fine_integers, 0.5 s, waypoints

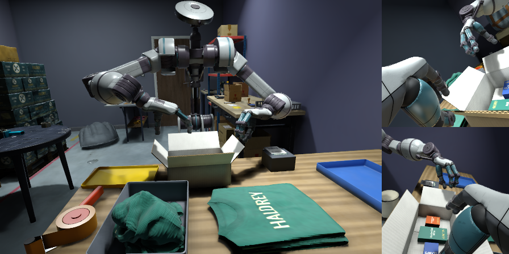R 614 -173 237, -28 22 -93, 27 95 15, 119, tips 21 -14 152, 30 130 154, 6 130 155. L 645 123 198, 36 -47 -81, -50 63 -59, 36, tips 22 -30 153, 30 -86 155, 6 -86 154. Base. Camera 1473 -172 473, -96 8 -26, 9 100 -3
61450,-17336,23722,-3460,-27916,-2720,11900,2108,-1362,15181,2992,12951,15362,583,13004,15462,64453,12292,19849,-9271,26521,-8715,3582,2151,-3004,15304,2967,-8616,15471,600,-8636,15429,0,0,0

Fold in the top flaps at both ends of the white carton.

63977,-20850,24195,-963,-29553,-7123,11900,2117,-1404,15223,2987,12946,15364,588,13064,15452,64456,12298,19852,-9276,26520,-8713,3587,2159,-3008,15308,2964,-8640,15476,600,-8705,15435,-12,23,0
